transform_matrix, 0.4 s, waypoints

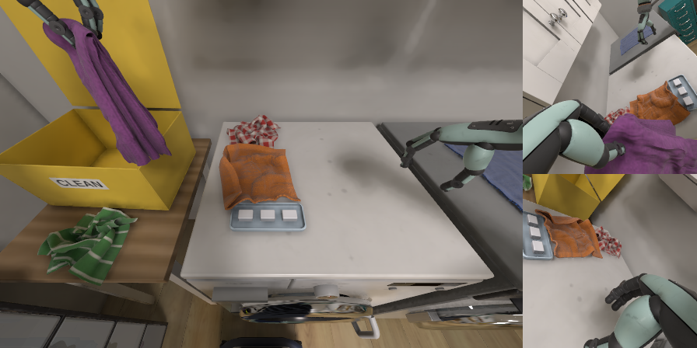R 445 -285 242, 0 0 -100, 87 50 0, 51, tips 12 8 104, 18 71 105, 3 71 105. L 534 245 413, 0 0 -100, -50 86 0, 2, tips 15 -34 104, 16 -49 106, 4 -47 104. Base. Head 0 30. Camera 240 0 462, 68 0 -74, 0 -100 0
right matrix: -0.500 0.866 -0.003 0.445 0.866 0.500 0.003 -0.285 0.004 -0.001 -1.000 0.242; gripper: 0.051; thumb: 0.012 0.008 0.104; index: 0.018 0.071 0.105; middle: 0.003 0.071 0.105
left matrix: -0.864 -0.504 -0.002 0.534 -0.504 0.864 0.000 0.245 0.002 0.001 -1.000 0.413; gripper: 0.002; thumb: 0.015 -0.034 0.104; index: 0.016 -0.049 0.106; middle: 0.004 -0.047 0.104
base: 0.000 0.000 0.000
head: -0.001 0.522

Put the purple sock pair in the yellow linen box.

right matrix: -0.500 0.866 -0.003 0.445 0.866 0.500 0.002 -0.284 0.003 -0.002 -1.000 0.242; thumb: 0.012 0.007 0.104; index: 0.018 0.072 0.105; middle: 0.003 0.072 0.105
left matrix: -0.864 -0.504 -0.002 0.534 -0.504 0.864 0.000 0.246 0.002 0.001 -1.000 0.412; gripper: 0.000; thumb: 0.018 -0.064 0.086; index: 0.017 -0.027 0.094; middle: 0.004 -0.037 0.099
base: 0.001 0.097 0.001
